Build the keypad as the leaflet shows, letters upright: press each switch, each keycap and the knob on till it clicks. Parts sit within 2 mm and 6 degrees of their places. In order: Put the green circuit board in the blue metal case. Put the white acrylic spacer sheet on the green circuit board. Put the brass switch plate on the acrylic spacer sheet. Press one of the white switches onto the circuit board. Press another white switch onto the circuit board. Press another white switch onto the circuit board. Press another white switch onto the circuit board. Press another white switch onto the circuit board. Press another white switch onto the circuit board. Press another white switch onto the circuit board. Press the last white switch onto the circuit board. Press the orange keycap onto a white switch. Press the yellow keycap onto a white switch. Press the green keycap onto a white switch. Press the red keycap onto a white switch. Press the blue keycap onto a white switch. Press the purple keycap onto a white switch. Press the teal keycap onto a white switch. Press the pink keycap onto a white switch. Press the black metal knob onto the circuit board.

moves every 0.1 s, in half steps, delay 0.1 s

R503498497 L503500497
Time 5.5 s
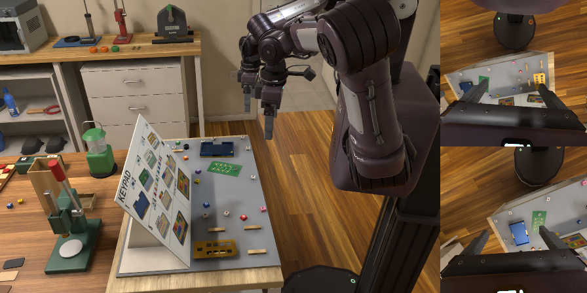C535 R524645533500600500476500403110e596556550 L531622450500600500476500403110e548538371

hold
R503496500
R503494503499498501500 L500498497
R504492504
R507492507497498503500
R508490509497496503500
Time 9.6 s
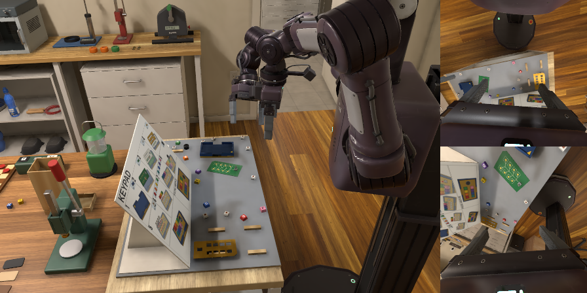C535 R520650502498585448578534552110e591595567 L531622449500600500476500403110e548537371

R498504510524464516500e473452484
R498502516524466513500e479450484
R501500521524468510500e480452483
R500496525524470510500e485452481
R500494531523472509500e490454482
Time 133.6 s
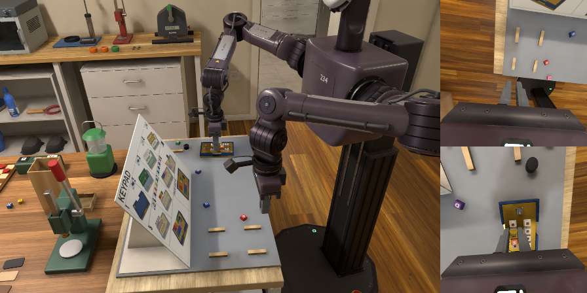C535 R491693531500600500502500600017e515592594 L524658408500600500492500600009e588577373

R501516501
R503516503
R503516503500500500500
hold
hold
R503508503500500500510
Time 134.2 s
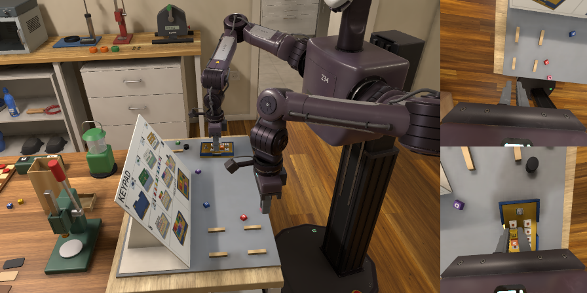C535 R491693531500600500502500600017e515592594 L524658408500600500492500600009e587577373

R503500503500500500505
hold
hold
hold
hold
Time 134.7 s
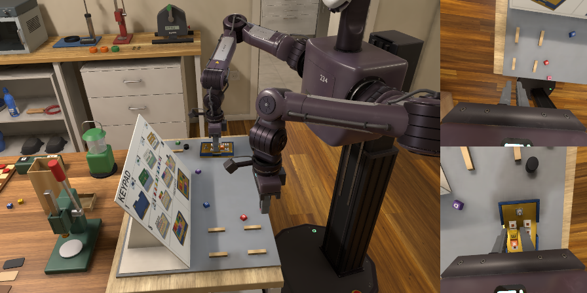C535 R491693531500600500502500600022e515592594 L524658408500600500491500600009e588577373

hold
hold
hold
R501482501
R497466503500502500504
R477462511500504500500
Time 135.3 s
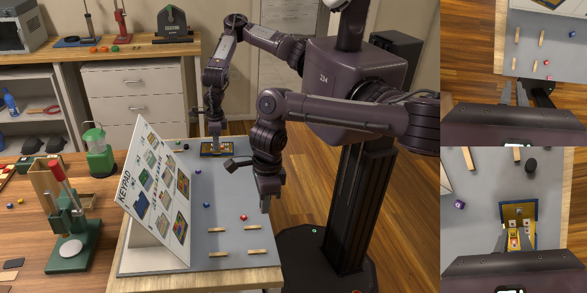C535 R491689531500600500503500600022e516591595 L524658408500600500491500600009e588577373

R455466525500508500500
R429472539500512500500
R412482547500514500500
R406492550500516500500
R409498550500516500500e482496476
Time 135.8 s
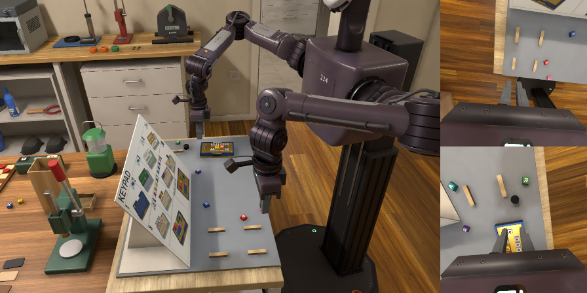C535 R471683542500600500514500599026e516590595 L524658408500600500491500600009e588577373

R416504546501514501500e479494470
R425508540501512501500
R443514531501510501500
R462516521500506503500
R483514511
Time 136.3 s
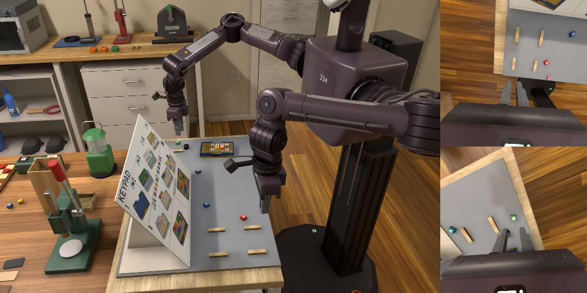C535 R452687552500600500524500597026e511591588 L524658408500600500491500600009e588577373

R496508504500502500500
hold
hold
hold
hold
hold
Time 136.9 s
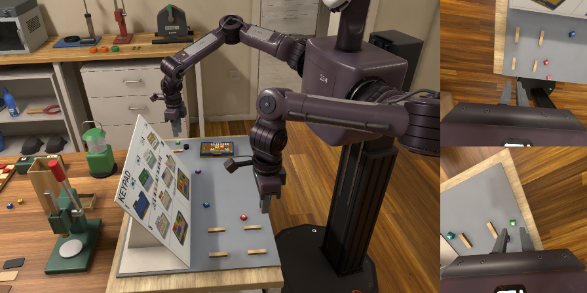C535 R451688552500600500525500597026e511591588 L524658408500600500491500600009e588577373

hold
R501498499
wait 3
R503522500
R503544497
R503550497e489534491
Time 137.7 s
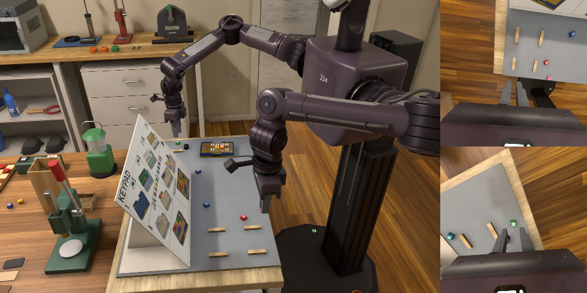C535 R451691552501600500525500597026e510594587 L524658408500600500492500600009e588577373

R501542499e490536493
R501528501
R503512500500500503500
R503502500
hold
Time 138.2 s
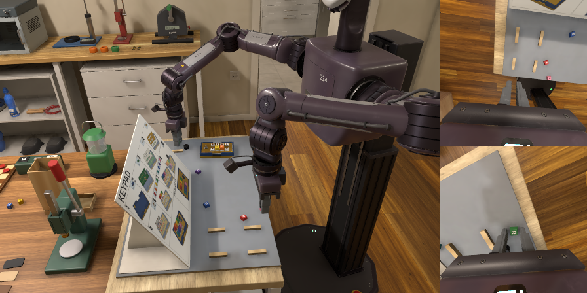C535 R451700552500600500525500597026e509599587 L524658408500600500492500600009e588577373

hold
R503500500500500500474
hold
hold
hold
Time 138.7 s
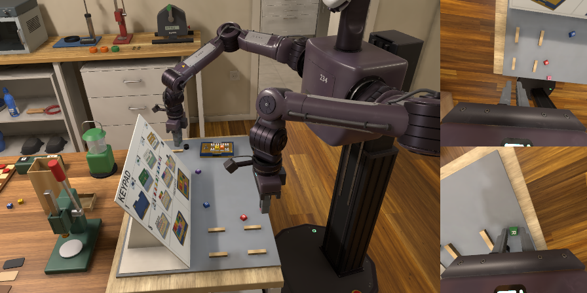C535 R451700552500600500525500597026e509599587 L524658408500600500491500600009e588577373

hold
hold
hold
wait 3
R503480500500504500500
R506462497500510500500
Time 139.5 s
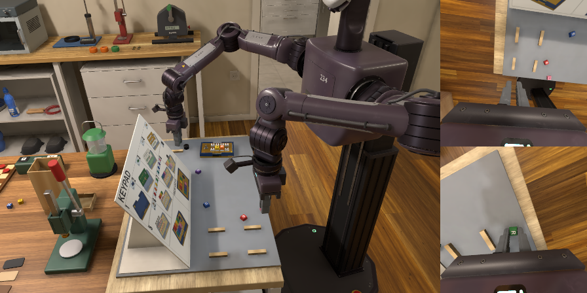C535 R451699552500600500526500597017e509598587 L524658408500600500492500600009e588577373

R514454492500530500500
R526456486500554500500
R534464483500574500500
R540472481499588499500e508498511
R543478478499592499500e507490507
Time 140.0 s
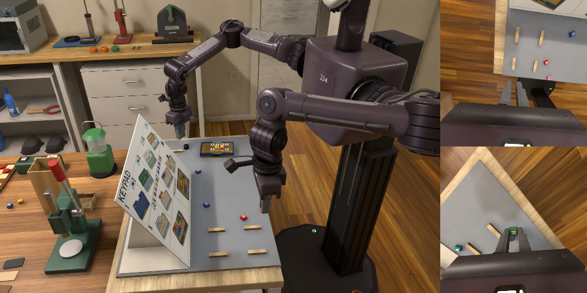C535 R457689548499600500568500574017e513596592 L524658408500600500491500600009e588577373

R543482478500594500500e506492506
R543486478501594499500e503494503
R543490478499594499500e501490499
R540494478499594499500e503496503
R543494478500594500500e500494497
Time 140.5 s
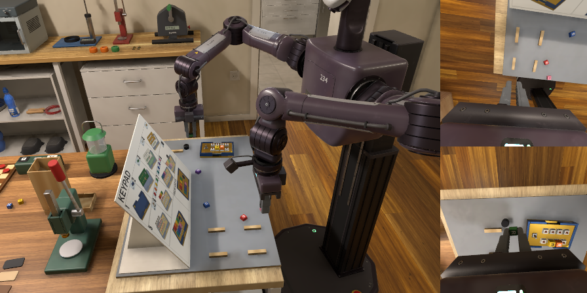C535 R468685542500600500600500493017e515594595 L524658408500600500491500600009e588577373

R543498478500594500500e500490497
R541498476500594500500e499498499
R543500478499594499500e499510501
R541504479499594499500e499498499
R537506481500588500500e496492493
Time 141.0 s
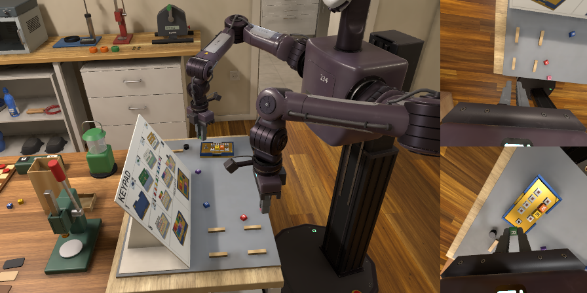C535 R479685535500600500556500417017e516593595 L524658408500600500492500600009e588577373

R536508482500578500500e494504494
R530510485499562499500e494508494
R518512490499544499500
R511510494500524500500
R506506497500510500500
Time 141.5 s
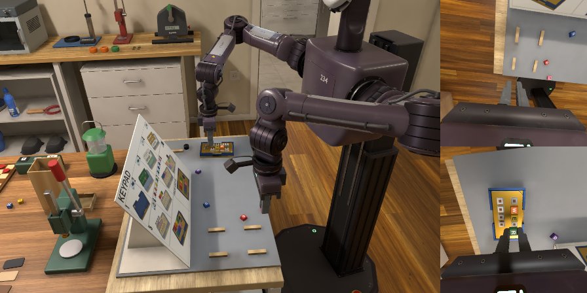C535 R486688531500600500500500400017e515594594 L524658408500600500491500600009e588577373

R503502500
hold
hold
hold
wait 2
R503508500
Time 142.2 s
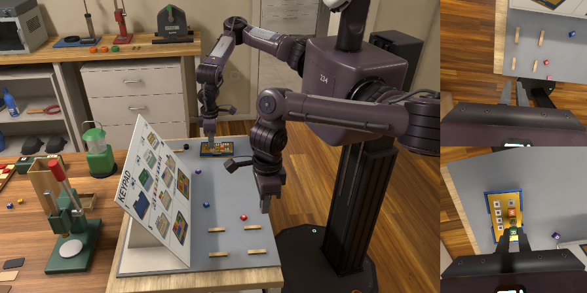C535 R487688531500600500497500400017e515595594 L524658408500600500492500600009e588577373

R503516500
R501518501
R501514501
R503512500
R503510500
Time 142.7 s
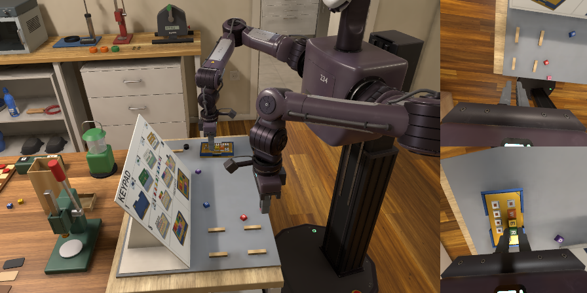C535 R487693531500600500498500400017e514596594 L524658408500600500491500600009e588577373

R503512500
R501516501
R503516500500500500500
hold
hold
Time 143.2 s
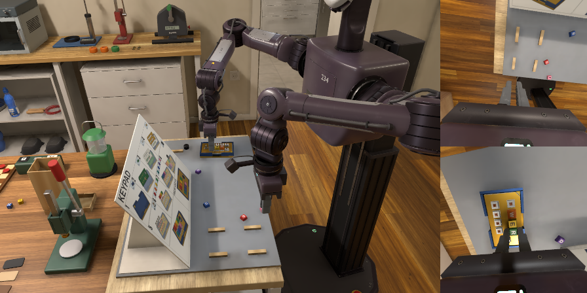C535 R487693531500600501497501400017e514597593 L524658408500600500492500600009e587577373

R504508501500500500510
R504500501499500501505
hold
R503500500
R503500500500500500500
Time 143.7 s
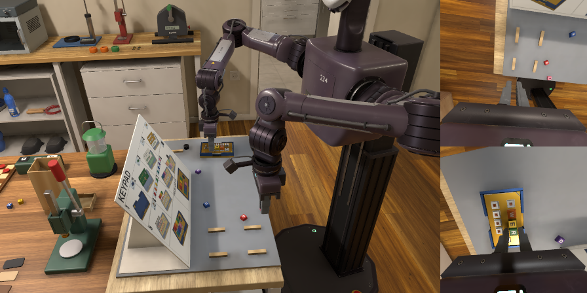C535 R487693531500600500498500400022e514597594 L524658408500600500491500600009e588577373

hold
R501498501
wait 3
R503480500 L502498487
R504464493500498500504 L499498473499500501500
R513464465500492500500e485480473 L498498455
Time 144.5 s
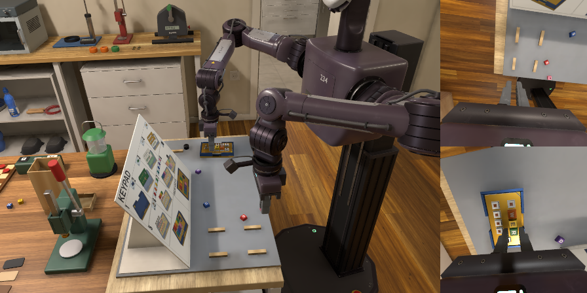C535 R487690531500600500498500400022e515596594 L524658406500600500492500600009e589578372

R522470434500486500500e469476449 L498500438
R528478406500480500500e458480426 L497500422
R531484389500476500500e453486406 L495500415e516506496
R535488384500474500500e456490395 L495498421e511498500
R536492383500474500500e466492391 L498498435e503498500
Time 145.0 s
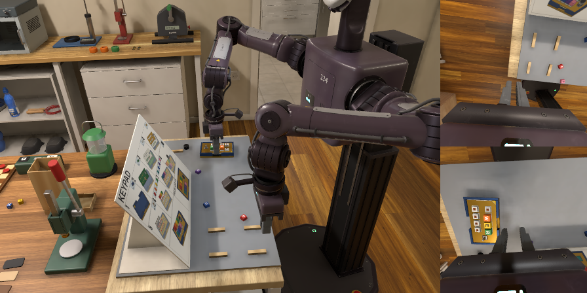C535 R493684508500600500515500401026e504590573 L522658386500600500491500600009e594580370

R536494386500476500500e473496387 L499498456e499498501
R535496387499476499500e484498387 L500498472e496498501
R534498386497474500500e494500385 L502496487e496498501
R535500384499474501500e503504383 L501498499
R535502387500474500500e512506381
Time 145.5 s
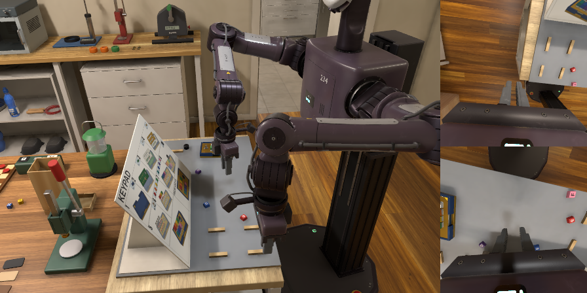C535 R503683475500600500539500408026e501590541 L521658376500600500492500600009e594580370

R534506389500474500500e522510386
R532508396499478501500e531510394
R529508407497480500500e535510407
R520510429497484500500
R516514453499488501500
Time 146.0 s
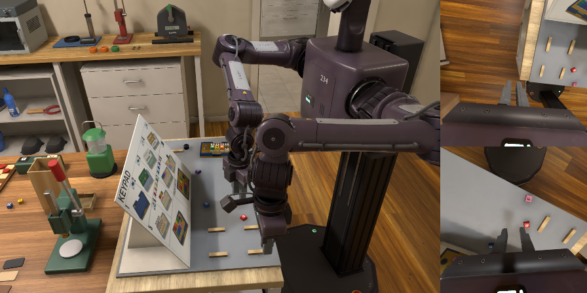C535 R511685445500600501558500419026e508592514 L521658376500600500491500600009e594580370

R509512475
R503506492
hold
hold
hold
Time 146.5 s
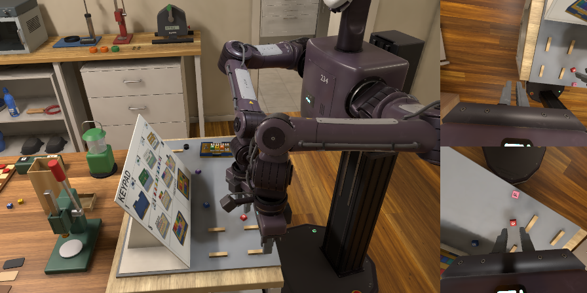C535 R512688440500600500561501421026e510593510 L521658377500600500492500600009e594580370

hold
R501498501500498500500
hold
L501496504
hold
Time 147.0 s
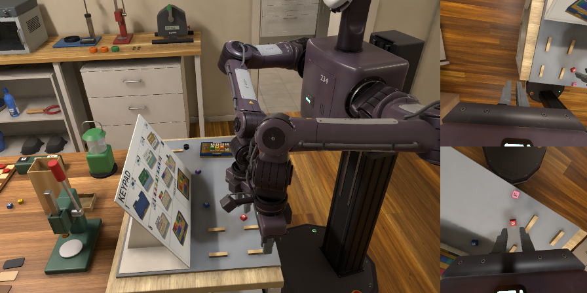C535 R512688440500600500562501421026e510593510 L521658377500600500491500600009e594580370

hold
hold
R503522503500502500500
R504546504
R501550504
R500542503
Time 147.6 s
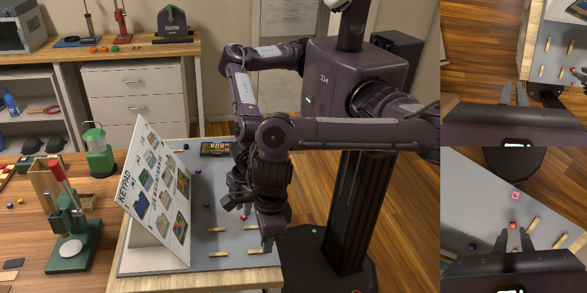C535 R513694440500600501561501421026e510598509 L521658377500600500492500600009e594580370

R503528503
R503514503
hold
hold
R501498501499500499474
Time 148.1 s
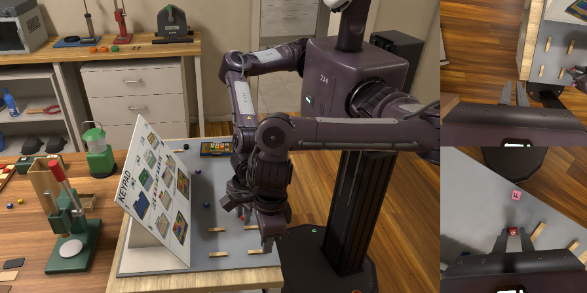C535 R513700440500600500561501421026e510601508 L521658377500600500492500600009e594580370

hold
hold
hold
hold
hold
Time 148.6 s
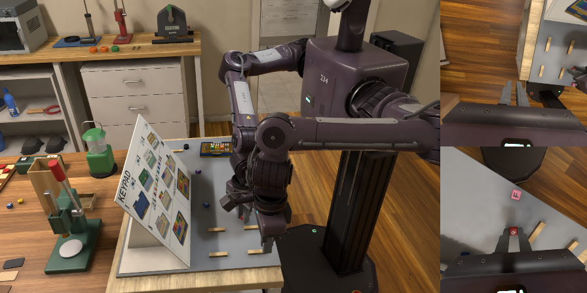C535 R513700440500600500561500421017e510601509 L521658377500600500492500600009e594580370

hold
hold
hold
R501500504
R500500506
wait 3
R500484506e504484496
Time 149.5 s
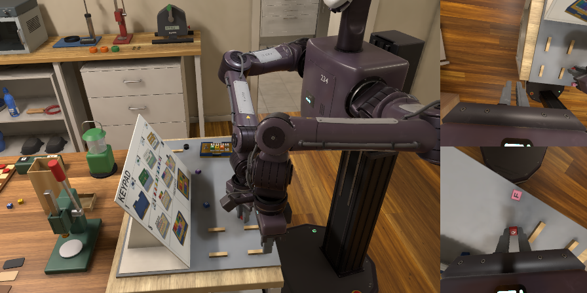C535 R513700440500600500561500421017e510601509 L521658377500600500491500600009e594580370

R500466511501494501500e499472507
R500454531500476500500e488464528
R497454557500458500500
R492462581500440500500 L501498504
R492472598500426500500
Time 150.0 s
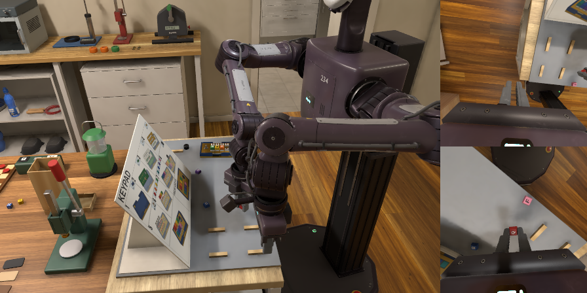C535 R512690449500600500578500438017e506590520 L521658377500600500492500600009e594580370

R491478605500422500500e485452582
R489482603501422499500e492454581
R491486602501420499500e498460581
R492490603500420500500e503464583
R491494605500420500500e509468584
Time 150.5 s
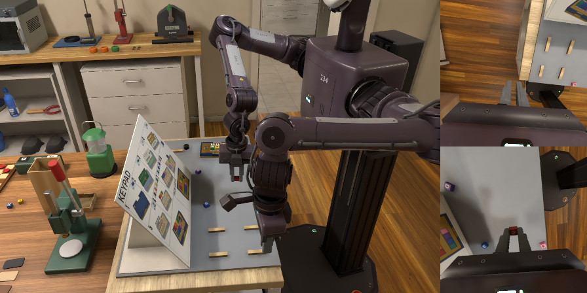C535 R509685477500600500600500509017e504578545 L521658377500600500492500600009e594580370

R491496605501420501500e513472582
R491496605501420501500e519478582
R489498603500420500500e516504596
R489502603500418500500e513538613
R489504603500420500500e522550613
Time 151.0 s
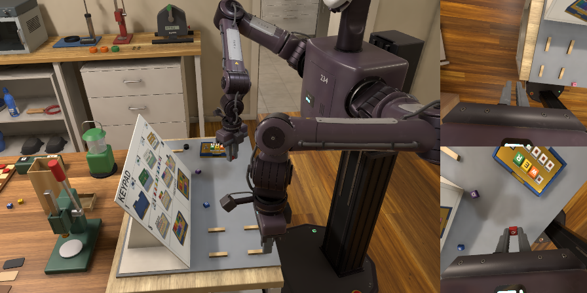C535 R505684506500600499565501576017e509577573 L521658377500600500492500600009e594580370

R491506596501426501500e530548602 L501498504500500500500
R494510585501432501500e533546585
R495512566503448500500e528540562 L503498500
R497512548503464500500
R498510527501478501500
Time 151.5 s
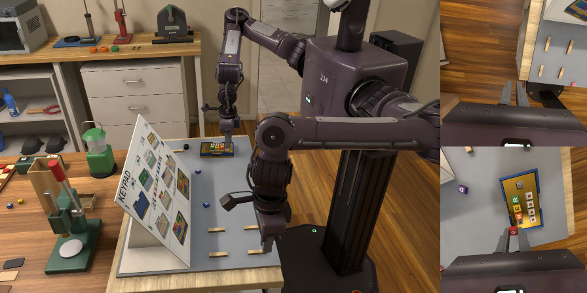C535 R503687529500600500510500599017e517588595 L521658377500600500492500600009e594580370

R498506510500490500500
R500502503
R501500501
hold
hold
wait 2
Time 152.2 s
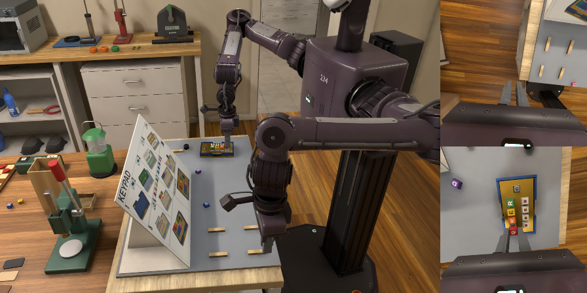C535 R503689531500600500503500600017e518589596 L521658377500600500492500600009e594580370

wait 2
R501508501
R500516500
R500516500
R501514501e494516500
R503512503e496520501
